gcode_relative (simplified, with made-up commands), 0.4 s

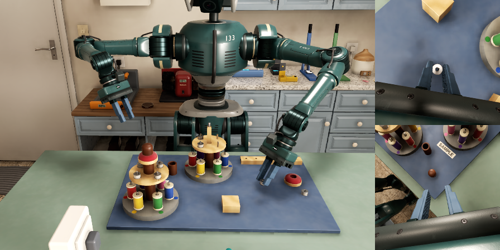R 384 -315 189, 27 39 -88, 82 -57 0, 31. L 556 146 49, 24 -43 -87, -87 -50 0, 20. Base. Camera 1435 -66 643, -91 -3 -42, -3 100 -1

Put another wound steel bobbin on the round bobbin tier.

T2 G91 G1 X-40.3 Y-41.6 Z63.7 A0.0 B0.0 C0.0 S0.5
